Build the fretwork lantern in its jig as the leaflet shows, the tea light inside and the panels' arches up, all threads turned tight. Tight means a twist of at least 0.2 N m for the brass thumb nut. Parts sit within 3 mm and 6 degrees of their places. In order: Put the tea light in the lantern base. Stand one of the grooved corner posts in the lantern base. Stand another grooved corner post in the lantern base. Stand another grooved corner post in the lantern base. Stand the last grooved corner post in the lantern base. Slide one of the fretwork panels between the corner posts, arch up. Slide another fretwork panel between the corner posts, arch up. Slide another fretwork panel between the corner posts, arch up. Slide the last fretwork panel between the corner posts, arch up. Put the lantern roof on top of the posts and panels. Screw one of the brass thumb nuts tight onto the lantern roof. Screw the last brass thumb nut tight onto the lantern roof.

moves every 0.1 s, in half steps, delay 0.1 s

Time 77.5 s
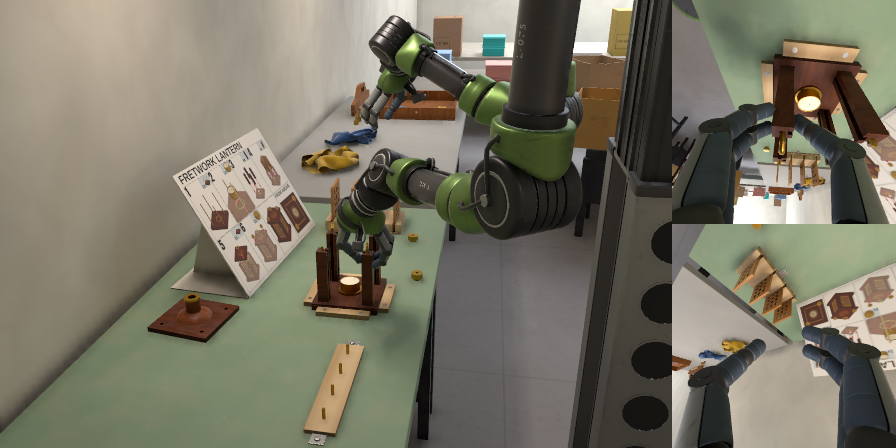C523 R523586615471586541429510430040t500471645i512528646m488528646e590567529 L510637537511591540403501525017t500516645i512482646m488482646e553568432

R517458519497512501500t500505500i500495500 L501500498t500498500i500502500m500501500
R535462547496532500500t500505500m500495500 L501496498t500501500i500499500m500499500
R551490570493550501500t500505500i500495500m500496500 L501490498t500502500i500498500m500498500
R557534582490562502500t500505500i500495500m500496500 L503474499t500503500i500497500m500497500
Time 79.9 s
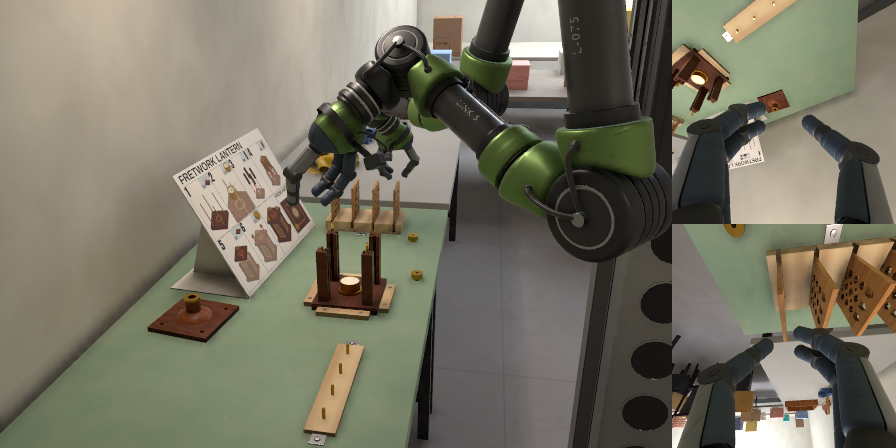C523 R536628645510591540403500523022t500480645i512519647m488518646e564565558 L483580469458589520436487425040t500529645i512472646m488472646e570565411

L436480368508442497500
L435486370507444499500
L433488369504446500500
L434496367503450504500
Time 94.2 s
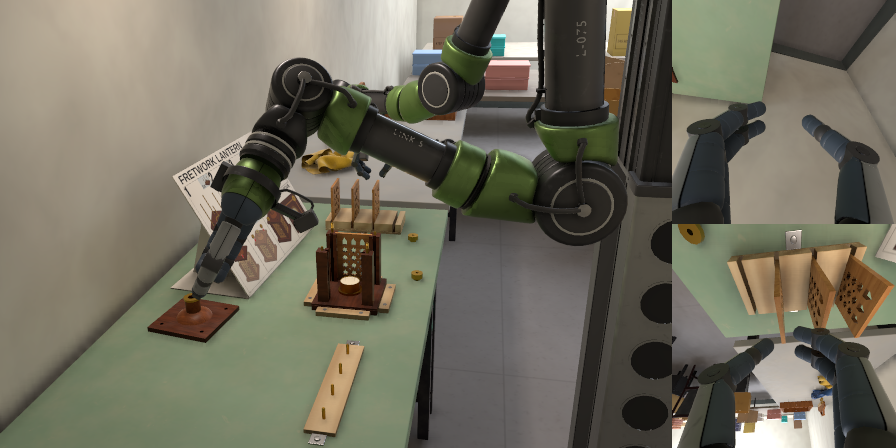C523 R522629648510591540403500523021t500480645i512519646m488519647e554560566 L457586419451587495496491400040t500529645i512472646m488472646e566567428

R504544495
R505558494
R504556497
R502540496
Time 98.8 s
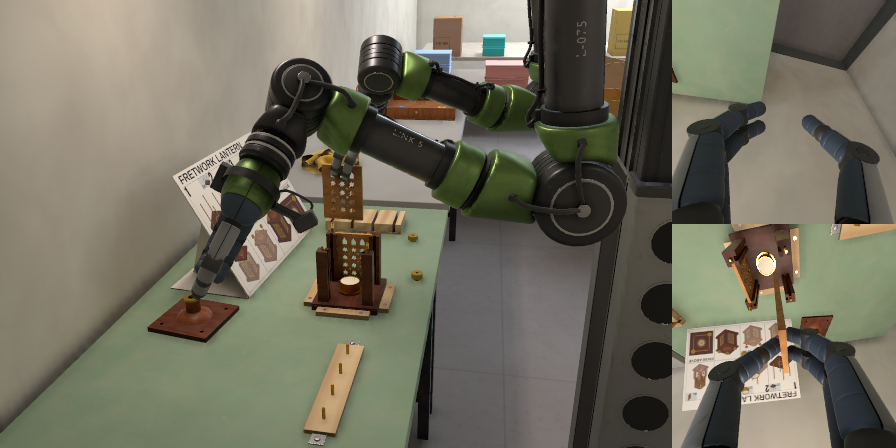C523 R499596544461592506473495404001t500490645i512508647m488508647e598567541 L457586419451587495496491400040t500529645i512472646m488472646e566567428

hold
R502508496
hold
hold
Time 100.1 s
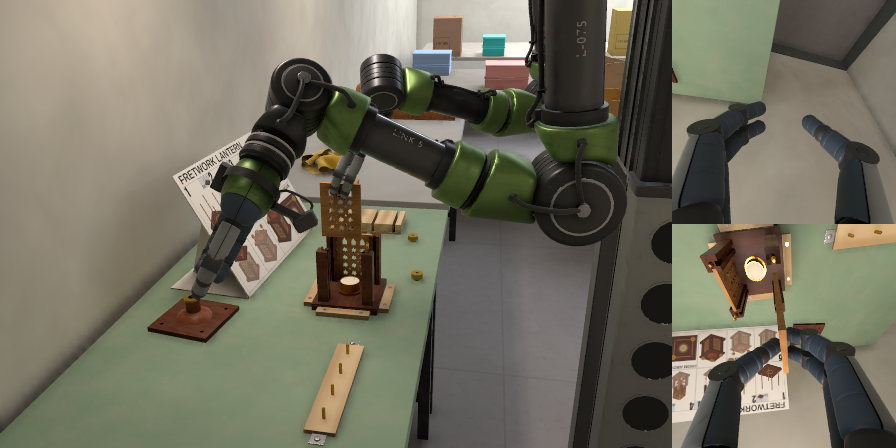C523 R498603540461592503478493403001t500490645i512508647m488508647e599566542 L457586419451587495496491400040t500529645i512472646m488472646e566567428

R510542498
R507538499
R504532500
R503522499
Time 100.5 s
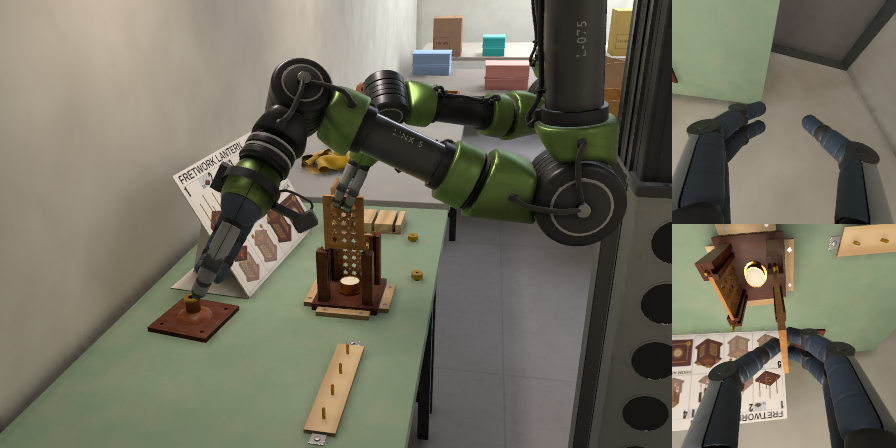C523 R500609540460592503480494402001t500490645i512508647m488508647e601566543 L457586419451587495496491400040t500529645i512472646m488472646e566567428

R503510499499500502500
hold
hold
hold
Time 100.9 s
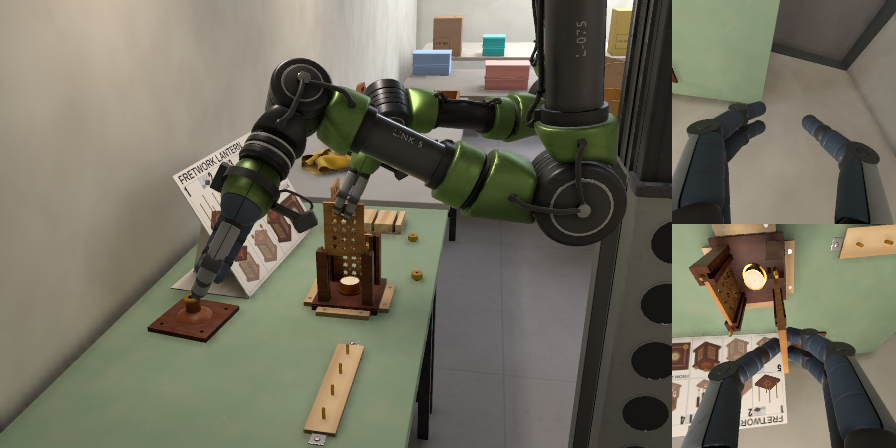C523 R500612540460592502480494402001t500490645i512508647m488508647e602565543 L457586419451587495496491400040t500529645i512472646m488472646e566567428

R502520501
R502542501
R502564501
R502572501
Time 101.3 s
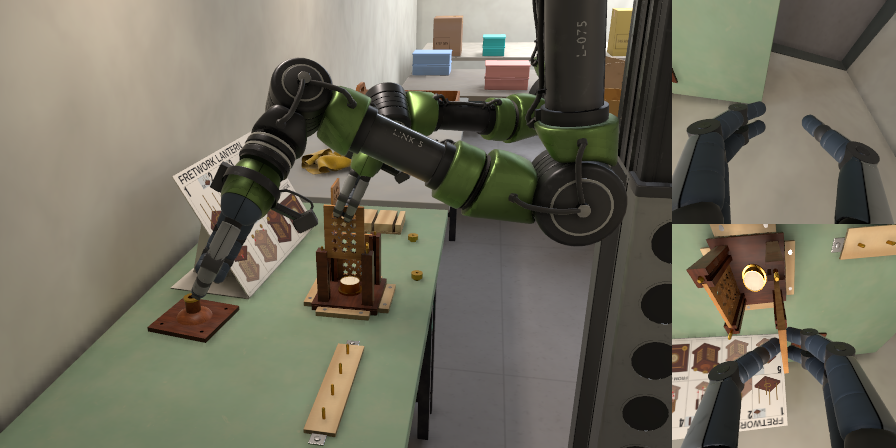C523 R500616540460591502480494402001t500490645i512508647m488508647e602565543 L457586419451587495496491400040t500529645i512472646m488472646e566567428

R502574501
R503574499
R503572499501500498500
R503568499
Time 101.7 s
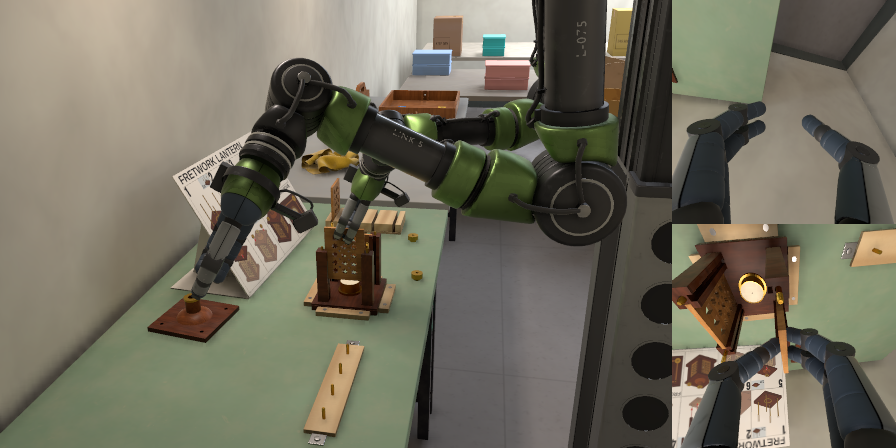C523 R500629540460591502480494402001t500490645i512508647m488508647e601566543 L457586419451587495496491400040t500529645i512472646m488472646e566567428

R502556501
R502542501
R502524501t500507497i500491496
hold
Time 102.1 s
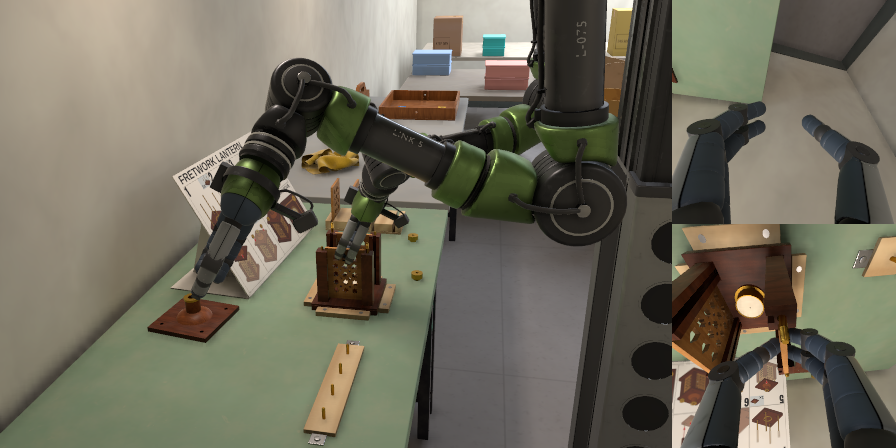C523 R500637540460592503480494402001t500490645i512508647m488508647e600566543 L457586419451587495496491400040t500529645i512472646m488472646e566567428

hold
R504504502
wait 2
R504502502t500504499i500496498m500496498
R502500501t500499500i500499500m500499500
R502498501t500498500i500501500m500501500
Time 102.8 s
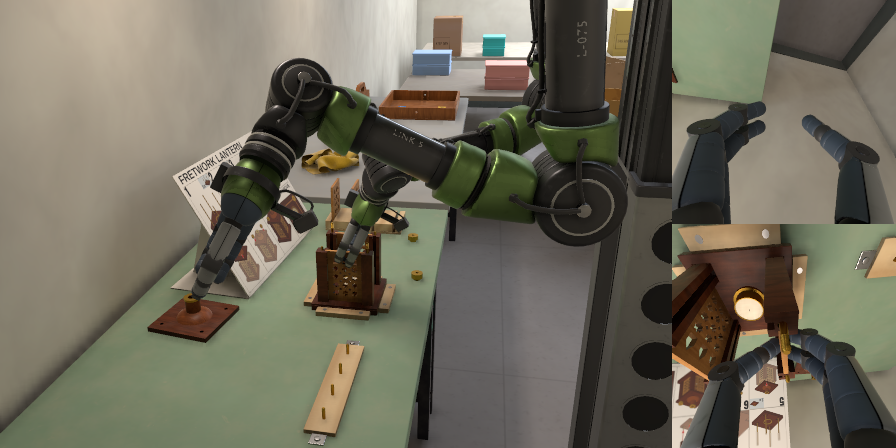C523 R500638540460592503480494402003t500488645i512509647m488509647e600566543 L457586419451587495496491400040t500529645i512472646m488472646e566567428

R502492501t500497500i500503500m500503500
R502474501t500497500i500504500m500504500
R503454504499502502500t500493500i500509500m500509500
R500432518497510501500
R499418539496524505500
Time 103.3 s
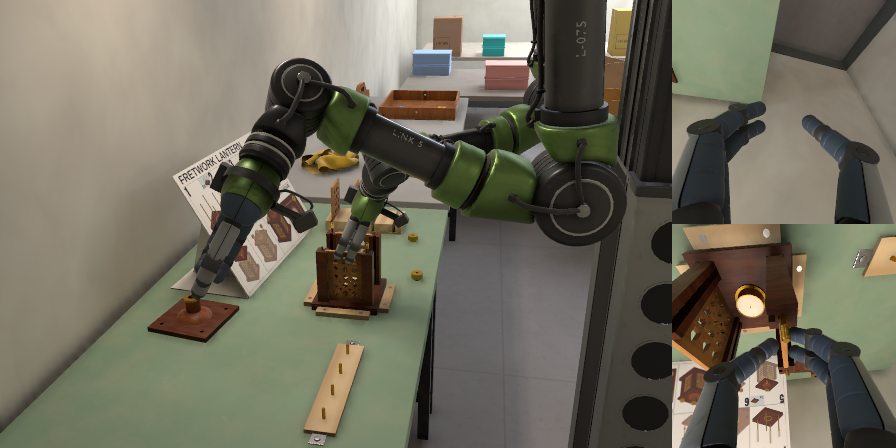C523 R500634540460592503480494402015t500483645i512515647m488515647e601566543 L457586419451587495496491400040t500529645i512472646m488472646e566567428

R497418572493542506500t500498501
R499428601489558508500
R501442624489564510500
R504454637490564511500
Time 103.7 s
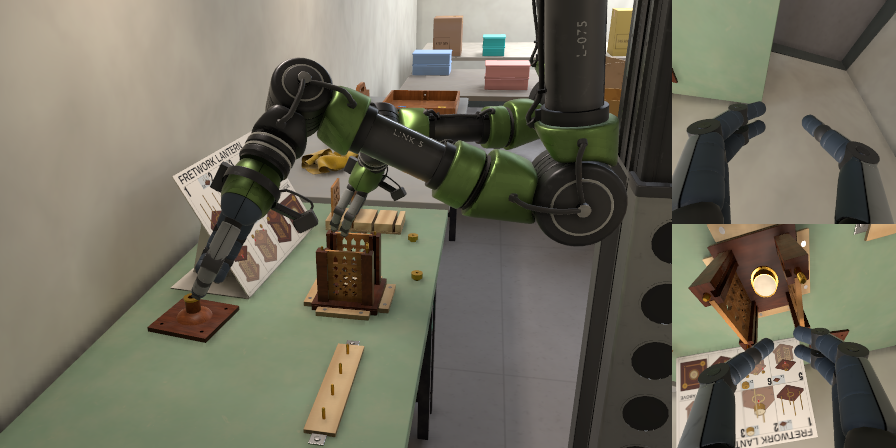C523 R499622550459591507462489408021t500480646i512519647m488519647e601566540 L457586419451587495496491400040t500529645i512472646m488472646e566567428

R511464642493562510500
R516470645495558511500
R519476644495554511500
R521480644495552511500
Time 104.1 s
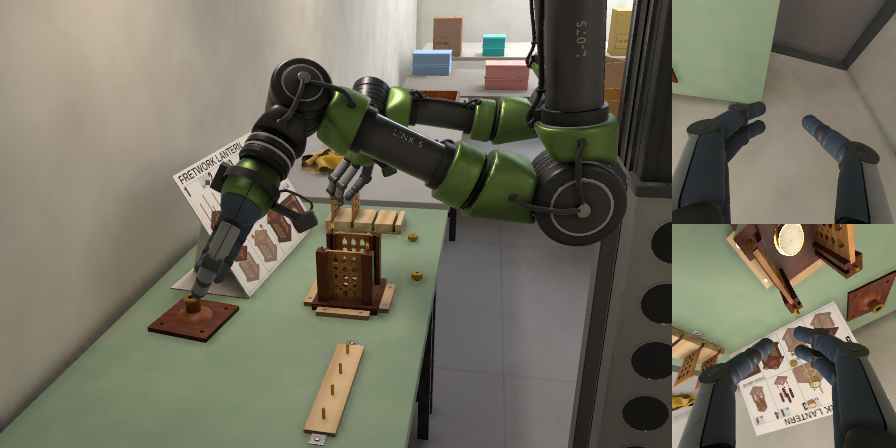C523 R500616572457589517433482428022t500480646i512519647m488519647e597567534 L457586419451587495496491400040t500529645i512472646m488472646e566567428

R523484645498552510500
R523488645498550508500
R520494646500552504500
R520498646502552501500
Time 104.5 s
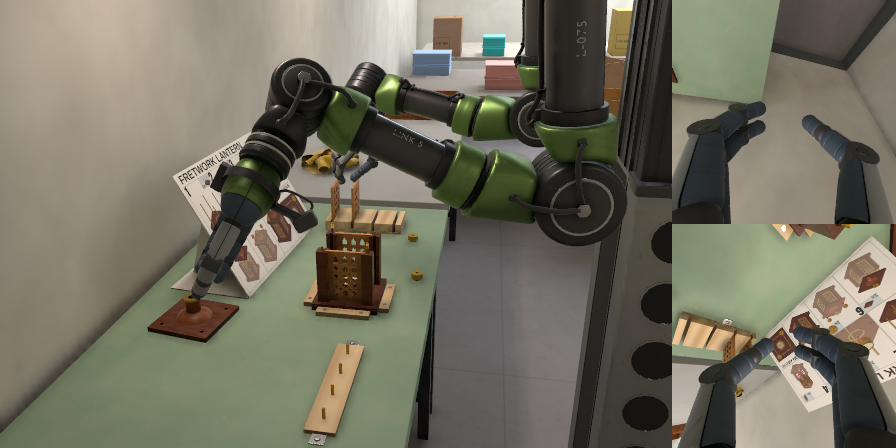C523 R503613596458587526417475450022t500480646i512519647m488519647e588568533 L457586419451587495496491400040t500529645i512472646m488472646e566567428

R516506645504554495500
R514512644507556490500
R513524643506558483500
R510534639507560477500
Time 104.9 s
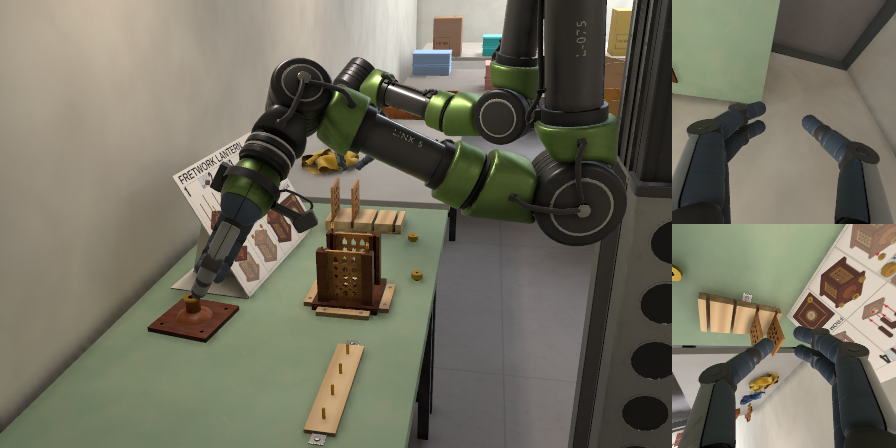C523 R506614621469587538406477477022t500480646i512519647m488519647e574568542 L457586419451587495496491400040t500529645i512472646m488472646e566567428

R506544629505558471500
R503552616504554469500
R501554591501544474500
R503556563500532480500
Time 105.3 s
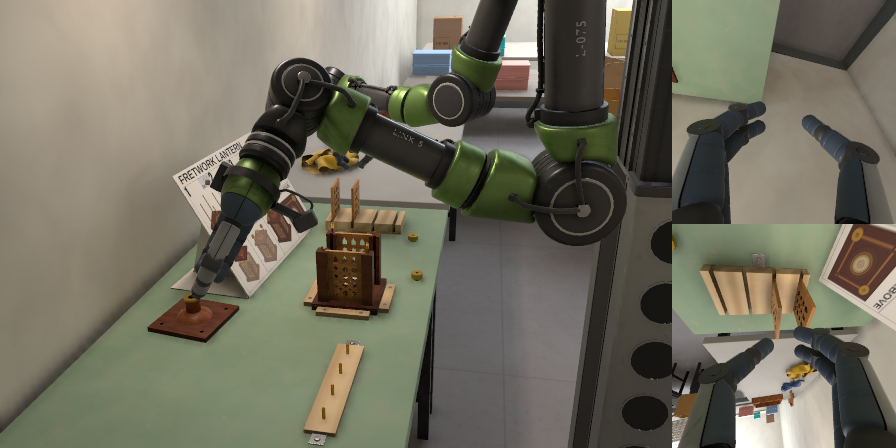C523 R508622645500588547401493512022t500480646i512519647m488519647e551560565 L457586419451587495496491400040t500529645i512472646m488472646e566567428

R505544536499520488500
R505526513
hold
hold
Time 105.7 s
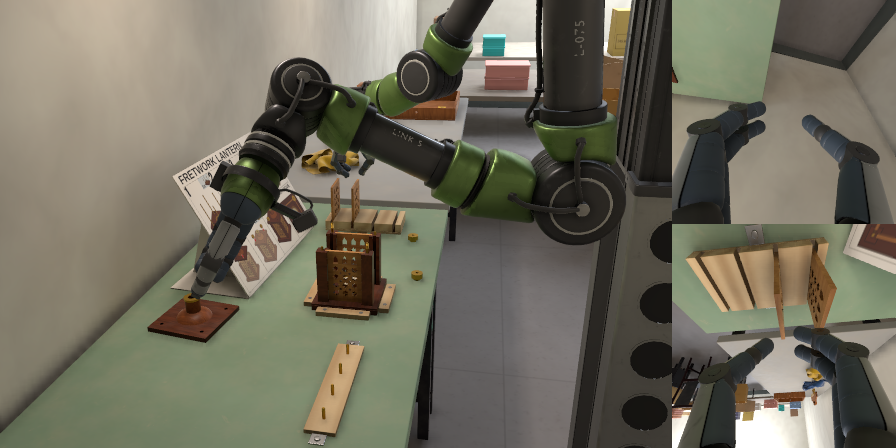C523 R508629652511588546403500523022t500480646i512519647m488519647e544554572 L457586420451587495496491400040t500529645i512472646m488472646e566567428

hold
hold
hold
hold
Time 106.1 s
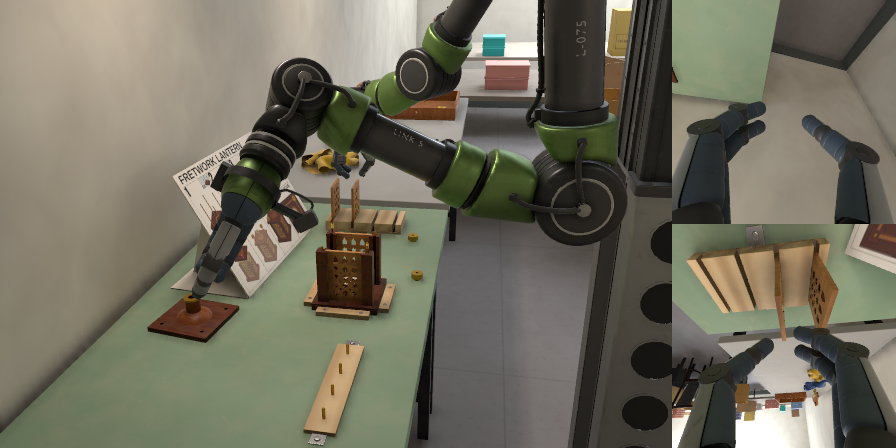C523 R508629652511588546403500524022t500480646i512519647m488519647e544554572 L457586419451587495496491400040t500529645i512472646m488472646e566567428

hold
hold
R504520495
R505542494
R503558495
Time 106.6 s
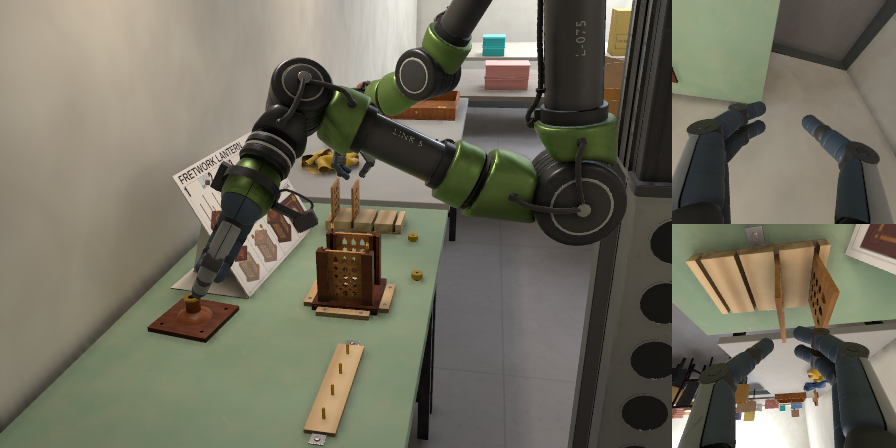C523 R509631651511588546403500524022t500480646i512519647m488519647e544554572 L457586419451587495496491400040t500529645i512472646m488472646e566567428

R502558496
R501540498
hold
hold
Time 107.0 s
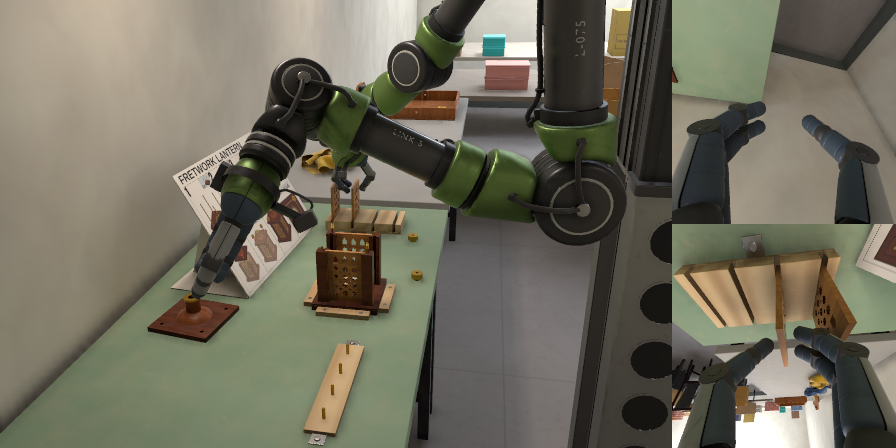C523 R509639651511588546403500524022t500480646i512519647m488519647e541551576 L457586419451587495496491400040t500529645i512472646m488472646e566567428

R504500497
hold
hold
hold
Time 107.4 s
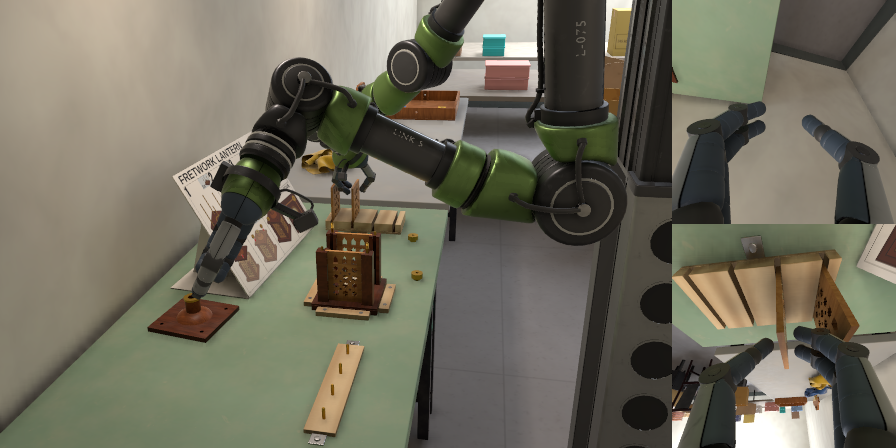C523 R509640651511588546403500524022t500480646i512519647m488519647e540550576 L457586419451587495496491400040t500529645i512472646m488472646e566567428

R501500498t500505500i500495500m500495500
Rt500506500m500494500
R501500498500498500500t500506500i500495500m500494500
Rt500506500i500494500m500494500
Rt500506500i500495500m500494500
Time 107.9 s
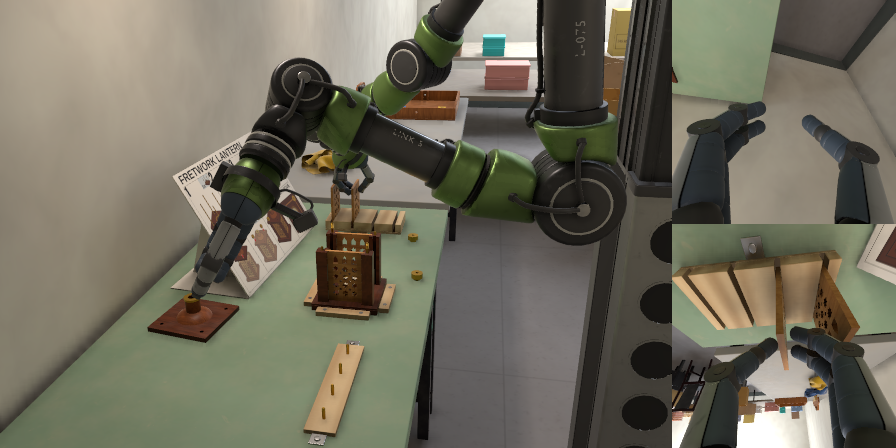C523 R509640651511588546403500523012t500485646i512515647m488514647e540550576 L457586419451587495496491400040t500529645i512472646m488472646e566567428

Rt500506500i500494500m500494500
Ri500494500m500497500
Rt500503499i500498499m500497499
Rt500507496i500496497m500494497
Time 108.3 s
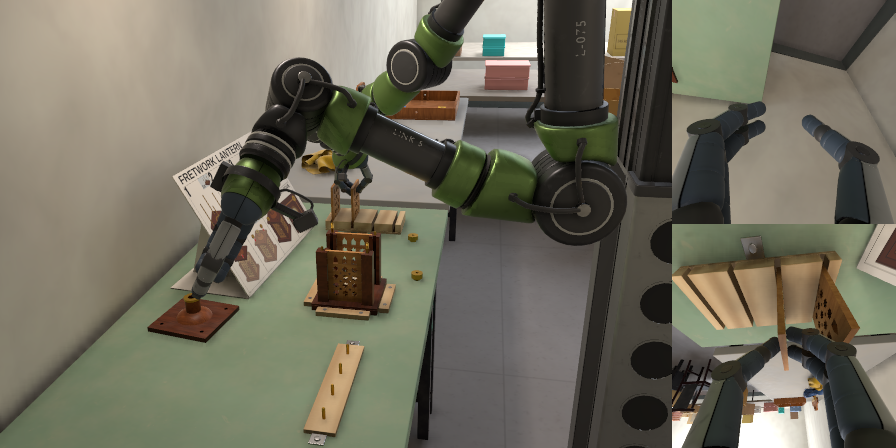C523 R509640651511588546403500523003t500490647i512510648m488510648e540550576 L457586419451587495496491400040t500529645i512472646m488472646e566567428

R503496499t500510495i500493496m500492496
R503478499t500511495i500492497m500491496
R501458498
R501436494500498500500
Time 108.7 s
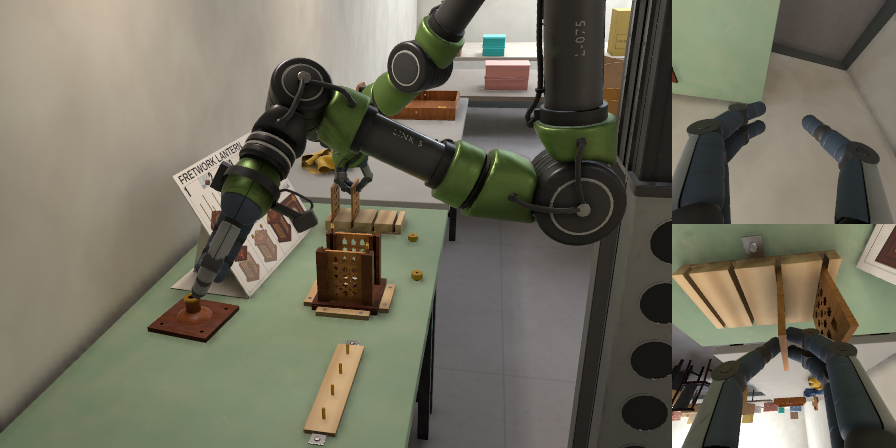C523 R509639651511588546403500523001t500491646i512509647m488509647e541551576 L457586419451587495496491400040t500529645i512472646m488472646e566567428

R498422486500492500500
R495410464500474500500
R488400441502454501500
R486396416502436501500
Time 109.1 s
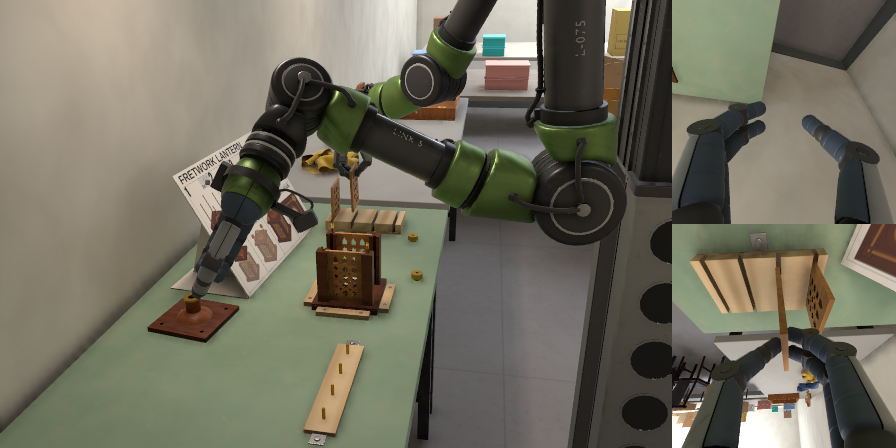C523 R507624647505589546401500511001t500491646i512510647m488509647e549559565 L457586419451587495496491400040t500529645i512472646m488472646e566567428

R485394400502426501500
R490400389500422500500
R493406384500422500500
R494414380500424500500
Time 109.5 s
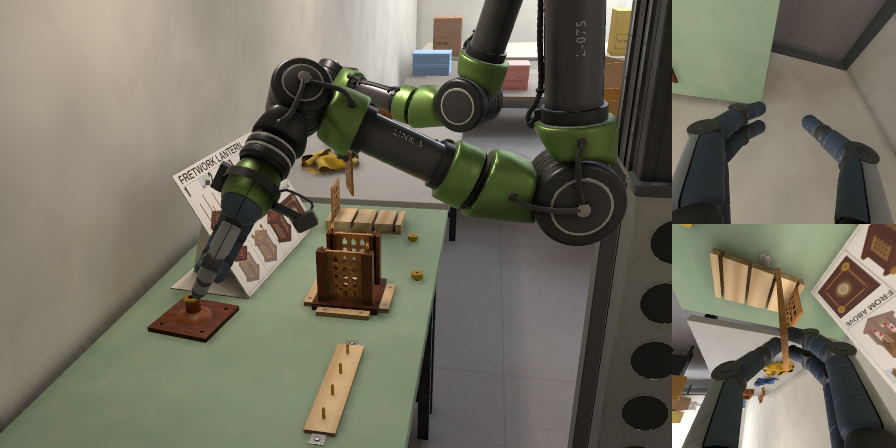C523 R504610632487588545403499475001t500491646i512510647m488509647e561565552 L457586419451587495496491400040t500529645i512472646m488472646e566567428

R496420377500426500500
R498426373500428500500
R500430372500430500500
R503434371497432501500
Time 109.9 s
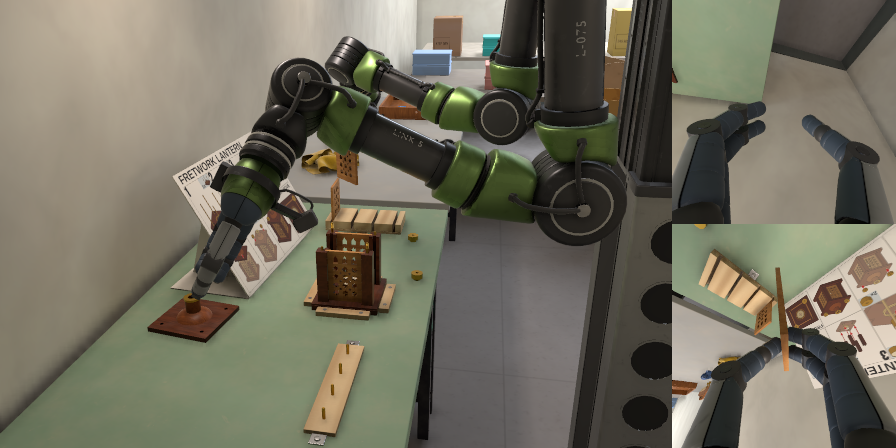C523 R503597612471588536422499438001t500491646i512510647m488509647e576568540 L457586419451587495496491400040t500529645i512472646m488472646e566567428

R506436370497434501500
R506440368497434501500
R505444367497434501500
R501450366497432501500
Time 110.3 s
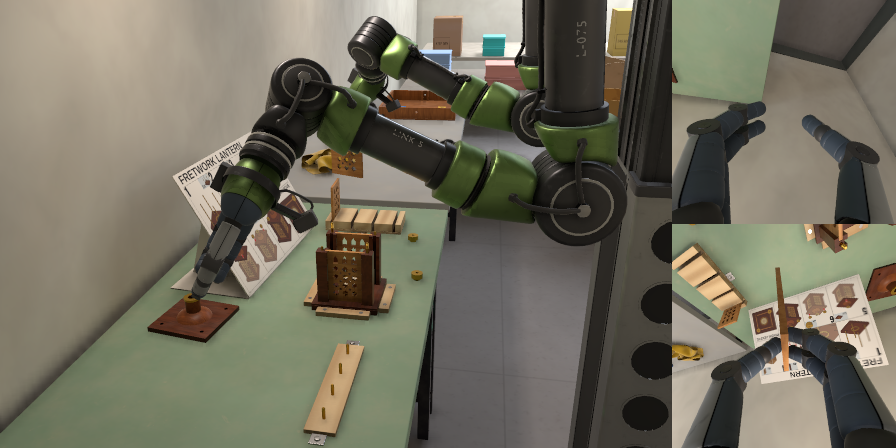C523 R503587590459589522450499413001t500491646i512510647m488509647e590568533 L457586419451587495496491400040t500529645i512472646m488472646e566567428

R497454364497430501500
R494464362497426501500
R488472360497424501500
R482486359498420499500
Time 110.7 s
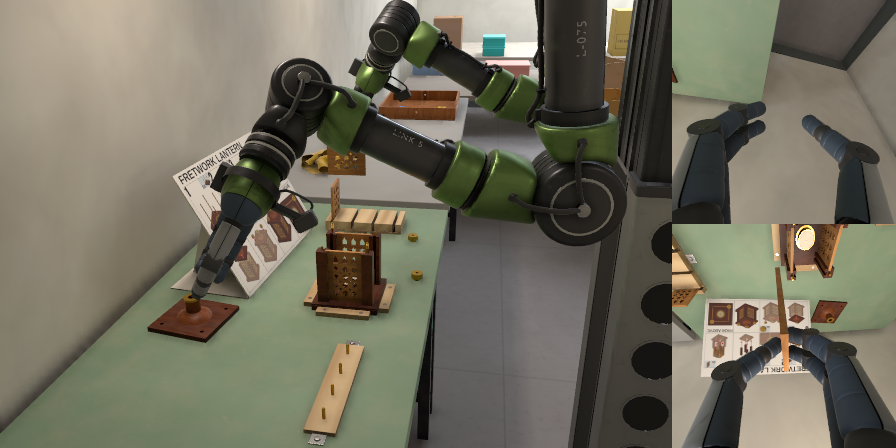C523 R502580568454589504488498401001t500491646i512510647m488509647e601566532 L457586419451587495496491400040t500529645i512472646m488472646e566567428

R477498361498420499500
R470518367496420498500
R467536376496424500500
R474550404496440500500
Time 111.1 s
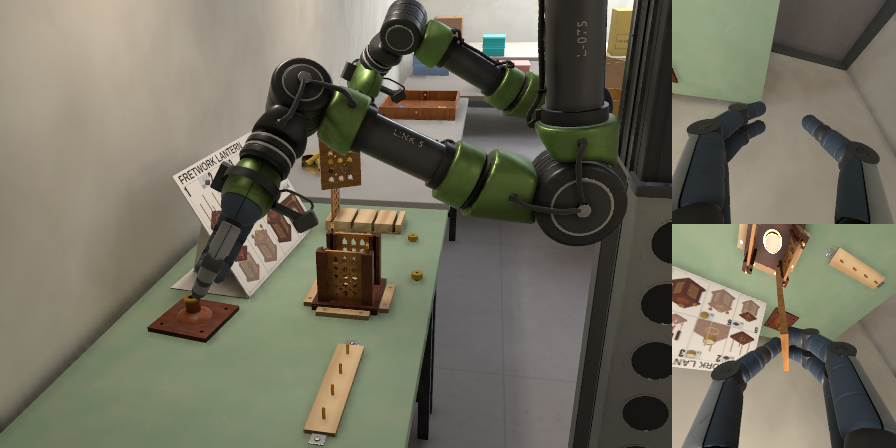C523 R498580545458589484532497405001t500491646i512510647m488509647e606565537 L457586419451587495496491400040t500529645i512472646m488472646e566567428

R484554435497460501500
R492542465
hold
hold
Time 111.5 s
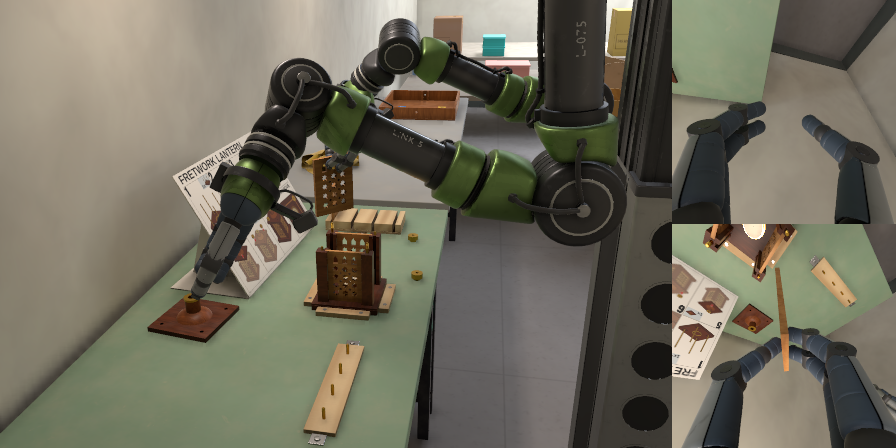C523 R495587534463589474552497415001t500491646i512510647m488509647e607564539 L457586419451587495496491400040t500529645i512472646m488472646e566567428

hold
hold
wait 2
B501497500
B504489500
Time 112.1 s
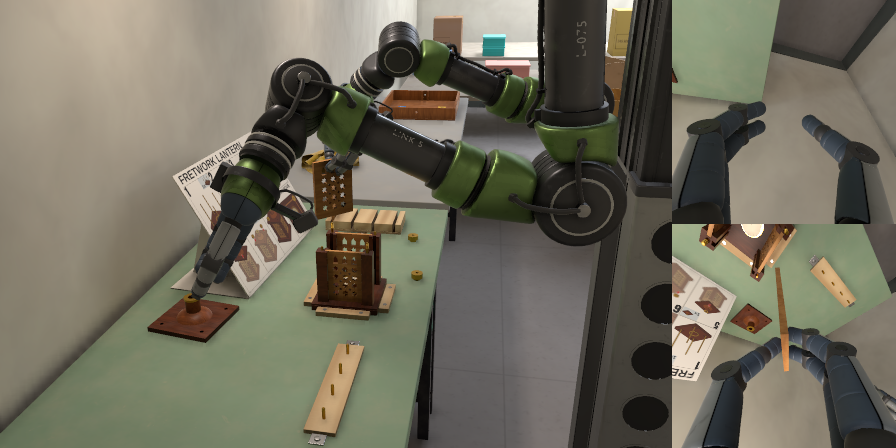C523 R495588534463589473552496415001t500491646i512510647m488509647e607564539 L457586419451587495496491400040t500529645i512472646m488472646e566567428

Rt500509496i500491496 B508478500
B511466500
R500502513498498499500 B515456500
B518448500
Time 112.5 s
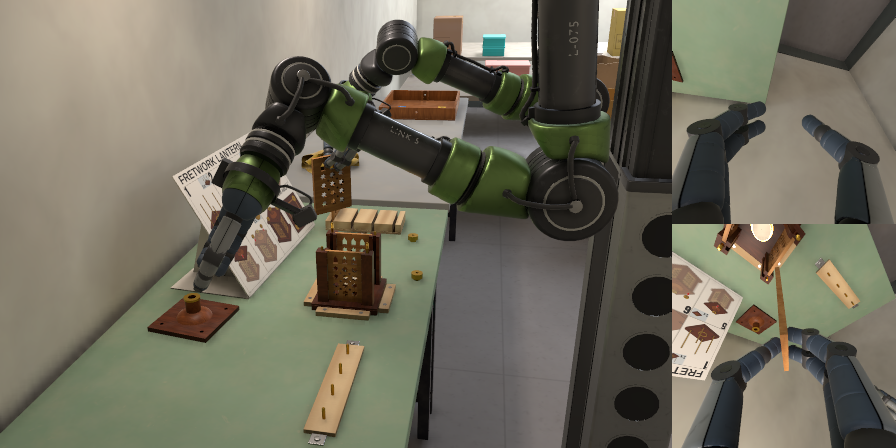C523 R494588544463589474552497415001t500491646i512509647m488509647e606564553 L456587429451587495496492400040t500529645i512472646m488472646e565567442

B520443500
B520440500
B521439500
B520440500
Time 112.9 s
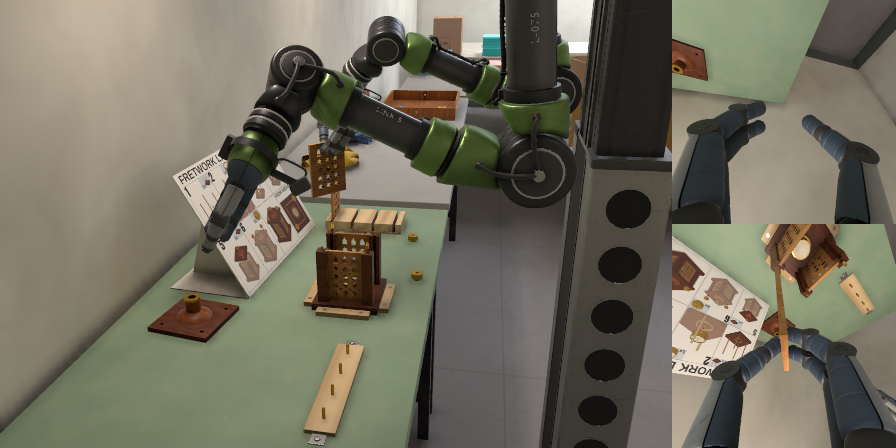C523 R492588569464589473553496415001t500491646i512509647m488509647e604564573 L454586454451587495496491400040t500529645i512472646m488472646e563567462

B519444500
B517450500
B515457500
B512466500
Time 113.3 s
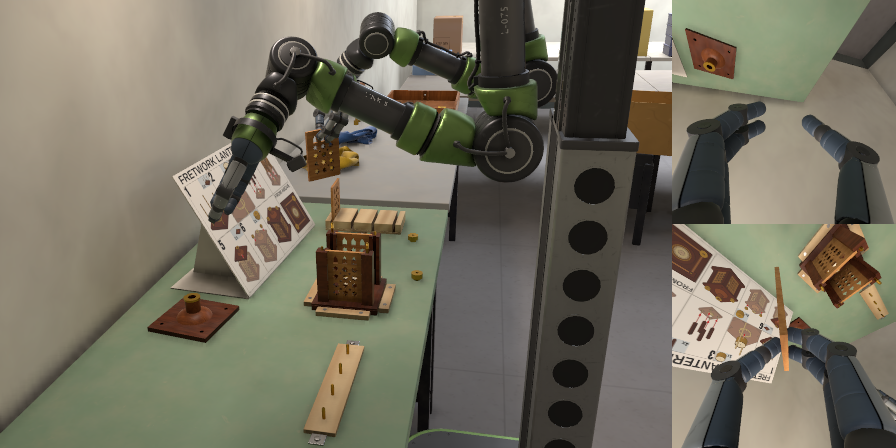C523 R490588595464589473553496415001t500491646i512509647m488509647e601564599 L452586480451587494496491400040t500529645i512472646m488472646e561567488

R502498492 B508477500
B503489500
hold
hold
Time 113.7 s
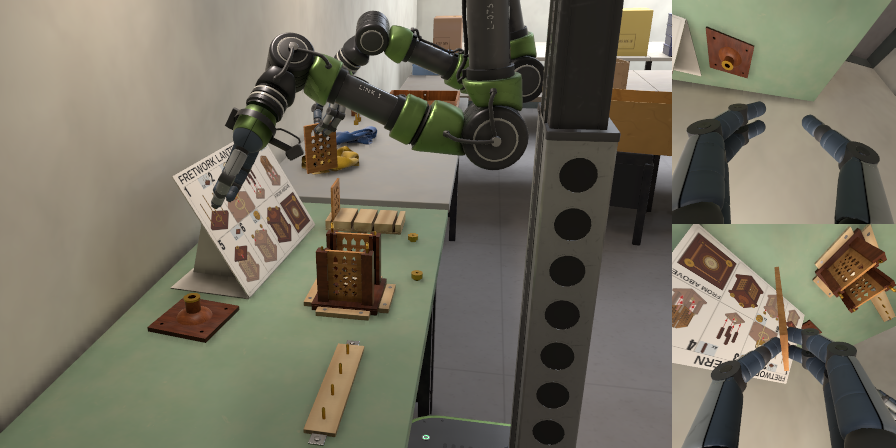C523 R488588607464589473553496415001t500491646i512509647m488509647e600564610 L450586492451587494496491401040t500529645i512472646m488472646e560567500

hold
hold
hold
hold
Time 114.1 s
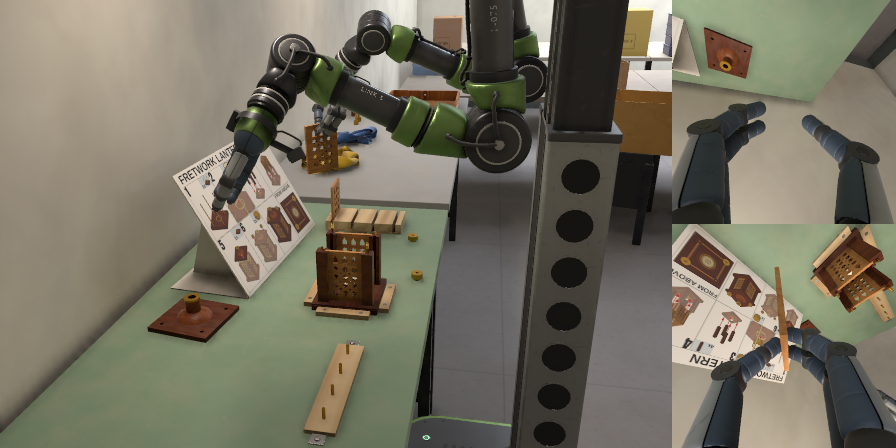C523 R489588604463589473553496415001t500491646i512509647m488509647e600564610 L451586489451587495496492400040t500529645i512472646m488472646e560567499

hold
hold
hold
R509478486
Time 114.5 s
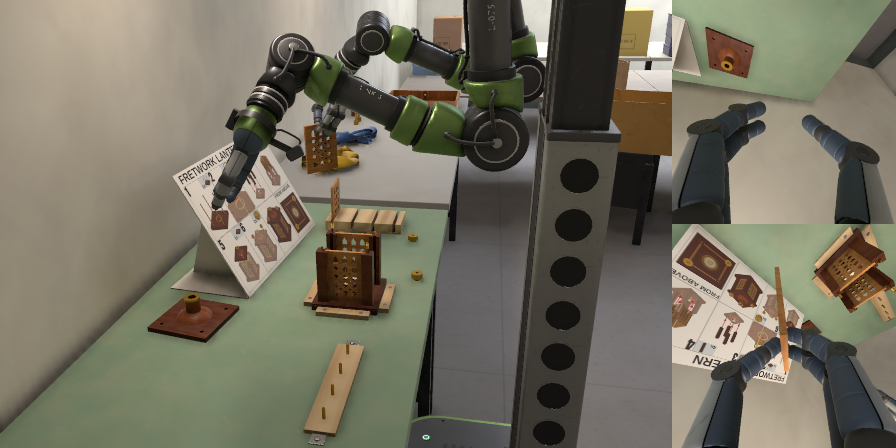C523 R489588605464589473553496415001t500491646i512509647m488509647e600564610 L451586491451587495496491400040t500529645i512472646m488472646e560567499

R515460474500498500500
R527452447500494500500
R542458420500490500500
R553472397498482499500
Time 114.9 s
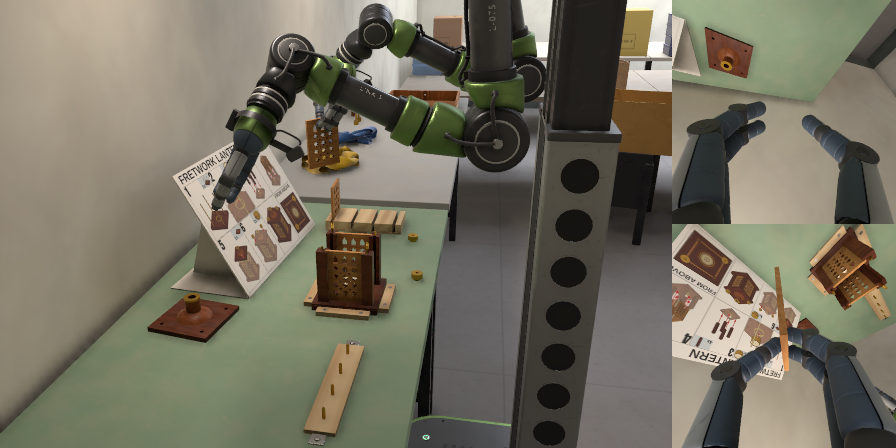C523 R490583601464589473554496416001t500491646i512509647m488509647e600564612 L451586490451587495496491400040t500529645i512472646m488472646e560567499

R556486385498474499500
R552504385498466499500
R547518390499460497500
R540528400499456497500
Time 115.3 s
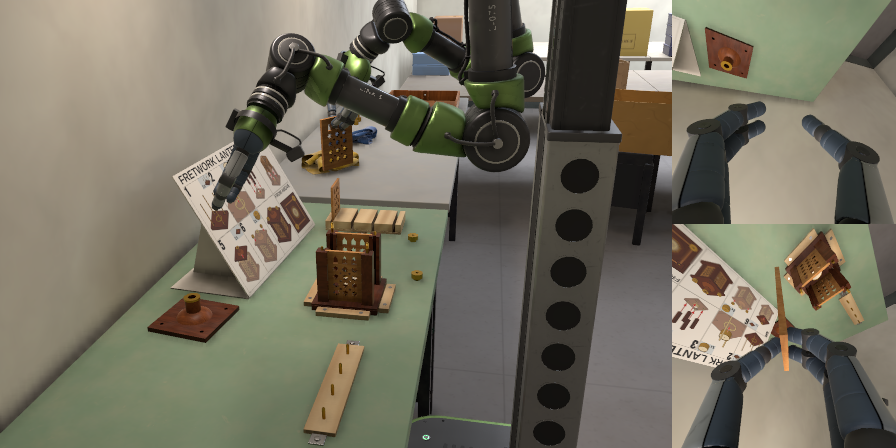C523 R499580584467589468564496423001t500491646i512509647m488509647e600564621 L451586490451587495496491400040t500529645i512472646m488472646e560567499

R538532405498454499500
R536534413498452499500
R535534415498452499500
R536534419498452499500
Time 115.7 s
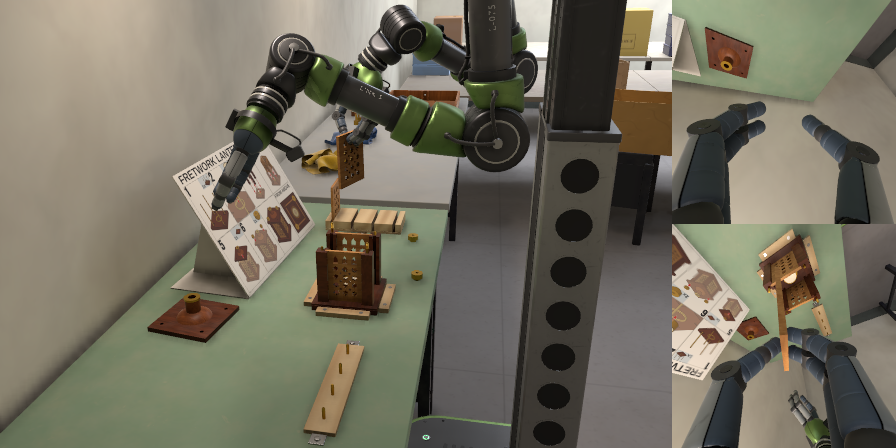C523 R505585568477589462581495441001t500491646i512509647m488509647e598563626 L451586490451587495496491400040t500529645i512472646m488472646e560567499

R534536423498454499500
R533548429498456499500
R530562437498462499500
R521570455498472499500
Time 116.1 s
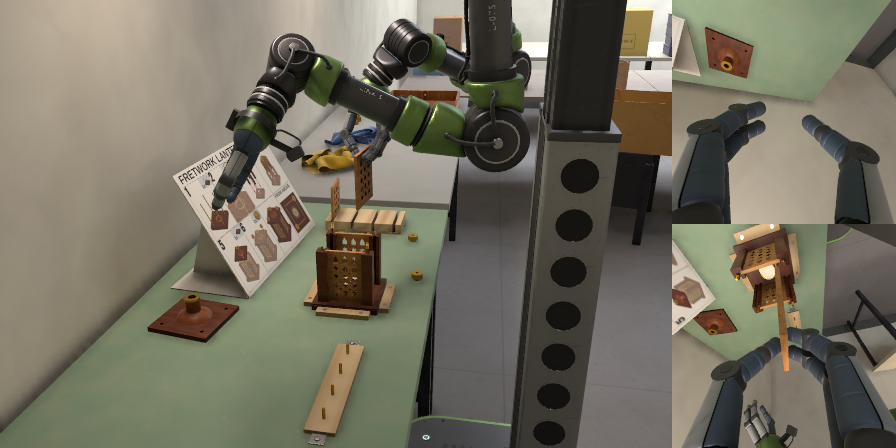C523 R510592555489589457593495465001t500491646i512509647m488509647e595564628 L451586490451587495496491400040t500529645i512472646m488472646e560567499

R515564474500484500500
R508544488500492500500
hold
R503508499
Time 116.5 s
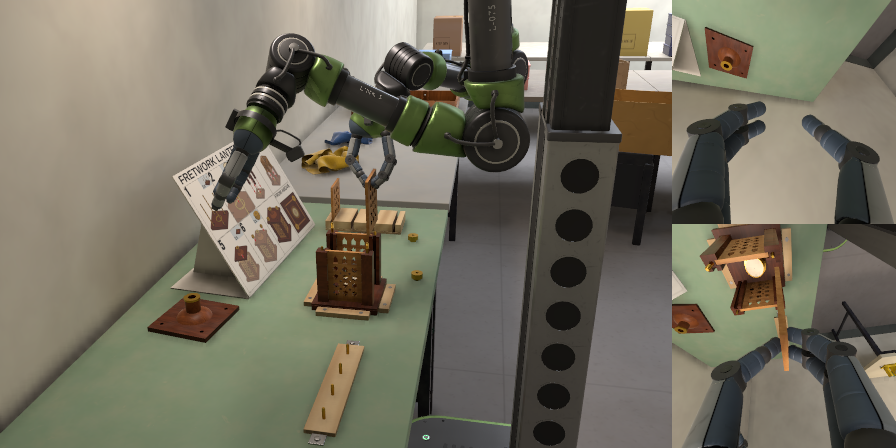C523 R513602549494589455597494477001t500491646i512509647m488509647e594564629 L451586490451587495496491400040t500529645i512472646m488472646e560567499

hold
R502500501
hold
R502506501497498501500
R499520502496496503500
